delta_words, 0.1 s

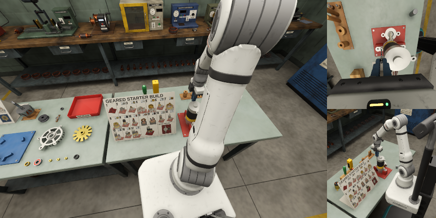R 186 557 501, -1 100 0, 15 0 -99, 8. Base. Head -15 53. Camera 782, 0 80 60, 100 0 0

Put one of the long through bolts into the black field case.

R right 0 open 14 B500500500 E500500
